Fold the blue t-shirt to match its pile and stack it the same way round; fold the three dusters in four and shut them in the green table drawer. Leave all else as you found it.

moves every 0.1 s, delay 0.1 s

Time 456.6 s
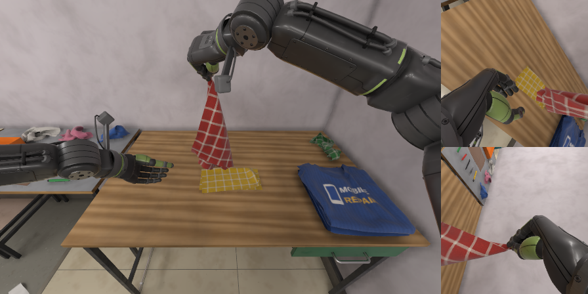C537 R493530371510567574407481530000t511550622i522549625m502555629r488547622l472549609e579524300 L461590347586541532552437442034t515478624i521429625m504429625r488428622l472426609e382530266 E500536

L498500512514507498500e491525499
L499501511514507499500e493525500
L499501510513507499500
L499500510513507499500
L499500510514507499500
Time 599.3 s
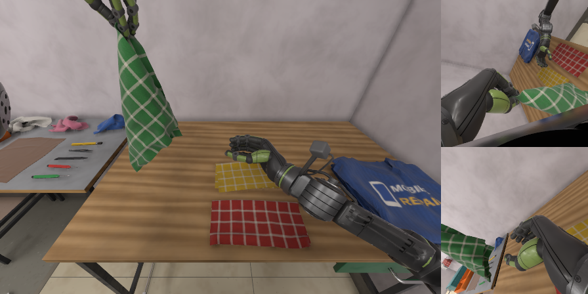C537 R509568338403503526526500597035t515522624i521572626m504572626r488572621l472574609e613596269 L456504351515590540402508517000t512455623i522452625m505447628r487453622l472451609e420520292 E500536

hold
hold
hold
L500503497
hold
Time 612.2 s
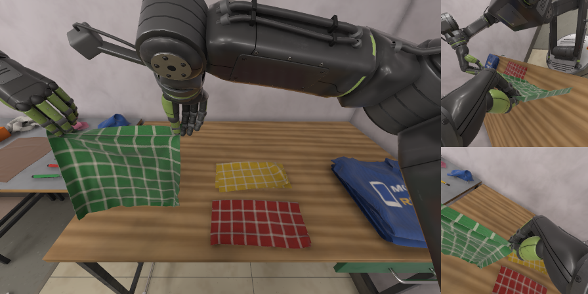C537 R477550329482598508500492600000t515547623i523553626m503548626r488547622l472549609e564517296 L415548329514596523414500551000t511455623i522452625m505447628r487453622l472451609e382535266 E500536

hold
hold
hold
hold
hold
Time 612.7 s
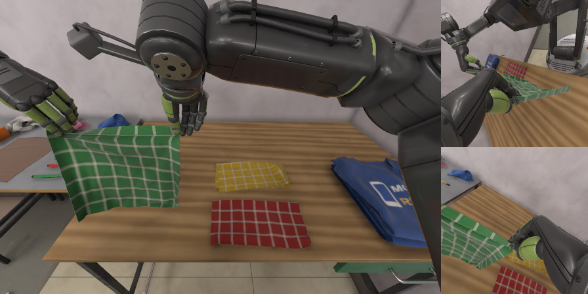C537 R477550329482598508500492600000t515547623i523553626m503548626r488547622l472549609e563517296 L415548329514596523414500550000t511455623i522452625m505447628r487453622l472451609e382535266 E500536

hold
hold
hold
hold
hold
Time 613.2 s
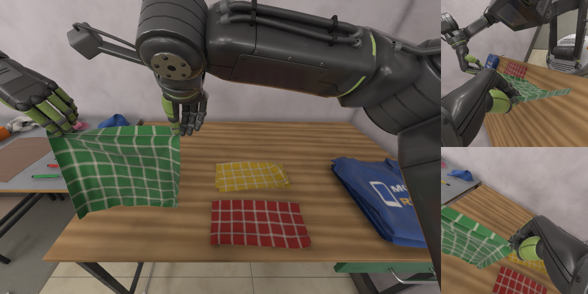C537 R477550329482598508500492600000t515547623i523553626m503548626r488547622l472549609e563517296 L415548329514596523414500550000t511455623i522452625m505447628r487453622l472451609e382535266 E500536

hold
hold
hold
hold
R503501505500501499500 L502501503499497501500
R503502510499501498500 L503502509497494502500
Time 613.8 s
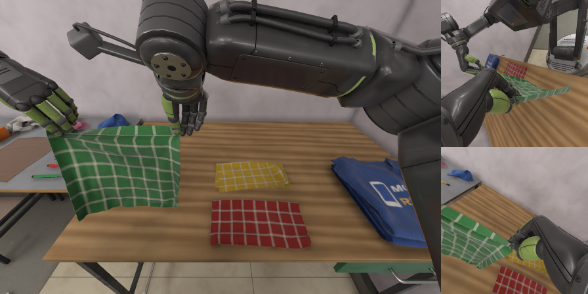C537 R477550329482598508500492600000t515547623i523553626m503548626r488547622l472549609e563517296 L415548329514596523414500550000t511455623i522452625m505447628r487453622l472451609e382535266 E500536

R502504517498500498500 L504504516496490503500
R502505523497500498500 L504506522497488503500e518492523
R502505527 L503507526498490502500e521493526
R502506530 L502506528499493501500t509463477e526495530
R502507533 L502507530500494501500
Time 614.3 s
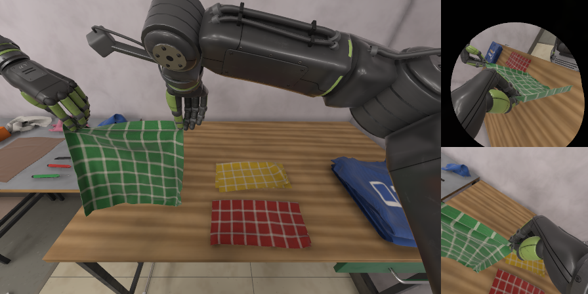C537 R477551339486599504500496600000t515548623i523553626m503548626r488547622l472549609e561520298 L416550339508598519407500537000t511455623i522452625m505447628r487453622l472451609e386533271 E500536

R503509533 L502509530500494501500
R503509529 L501510526500494501500
R503510523e490512506 L501511520500494501500
R502512513e492510505 L501512510501494501500
R502513503 L502513501501495500500
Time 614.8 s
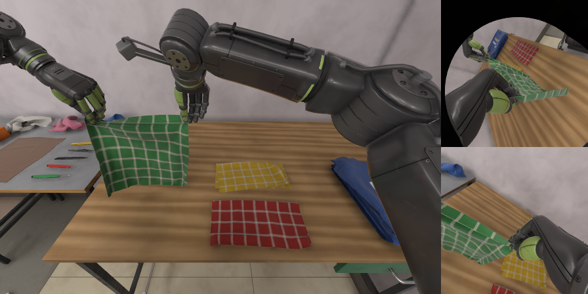C537 R477556354486599504500496600000t515548623i523553626m503548626r488547622l472549609e557524300 L416554354506598519404500528000t511454623i522452625m505447628r487453622l472451609e397532283 E500536

R502515497 L501514494500496500500
R503515495 L501516492500496500500
R503516492 L501516490500496501500
R503515488 L501515487500497501500
R502514484 L501513484500497500500e492507493
